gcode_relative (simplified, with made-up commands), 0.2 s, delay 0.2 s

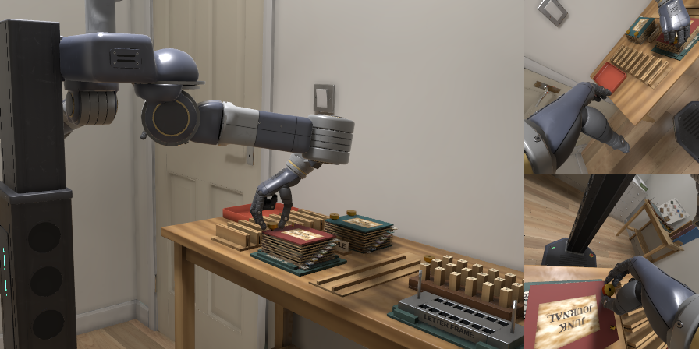R 423 -73 77, -1 1 -100, -86 51 1, 28, tips 15 25 124, 24 68 126, 6 68 125, -10 40 66, -22 39 59. L 307 276 259, -12 0 -99, -96 24 12, 96, tips 15 12 123, 21 -106 124, 4 -106 125, -13 -107 122, -28 -104 102. Base. Camera -396 -1170 443, 57 80 -18, 81 -58 2

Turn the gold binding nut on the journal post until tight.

T1 G91 G1 X-0.2 Y0.6 Z0.3 A-0.1 B0.1 C8.6 S28.2
